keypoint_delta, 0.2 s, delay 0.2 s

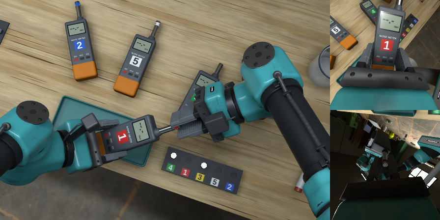R 30 744 130, -88 40 -25, 46 60 -66, 19. L -104 792 106, 78 59 22, 27 1 -96, 55. Camera 920, 0 98 21, 100 0 0

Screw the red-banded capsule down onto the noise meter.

R500500500503488470497513530 L500500500497499510502499490
